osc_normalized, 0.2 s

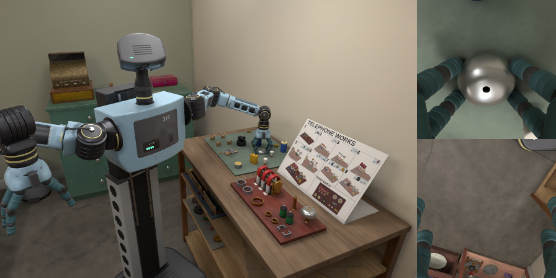R 249 -459 312, 0 1 -100, 0 100 1, 112, tips 19 -66 131, 19 66 131, -19 66 131, -19 -66 131. L 166 663 24, 0 0 -100, 79 62 0, 43, tips 19 29 131, 19 -30 131, -19 -30 131, -19 30 131. Base. Camera 905 -580 735, -62 67 -41, 74 67 -1

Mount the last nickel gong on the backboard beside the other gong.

[0.000, 0.000, 0.000, 0.000, 0.000, 0.000, -1.00, 0.000, 0.000, 0.000, 0.000, 0.000, 0.000, 0.000, 0.000, 0.000, 0.000, 0.000, 0.000, 0.000, 0.000, 0.000, 0.000, 0.000, 0.000, 0.54, 0.000, -0.026, -0.003, 0.000, 0.036, -0.005, 0.000, 0.040, -0.008, 0.000, -0.039, -0.008, 0.000, 0.000, 0.000]
